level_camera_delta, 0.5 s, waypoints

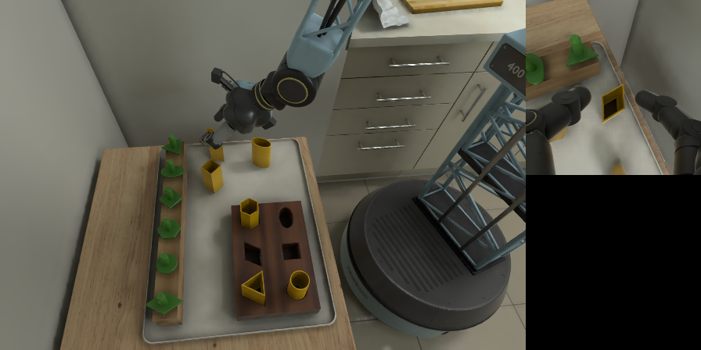R -101 589 562, -63 74 25, 34 -3 94, 51, tips 0 -38 176, 30 118 163, 0 36 178, -30 123 158. Camera 709, 2 81 58, 100 -2 0

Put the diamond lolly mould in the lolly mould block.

R501507501500501500499t500502500i500506495m500498500r500502498
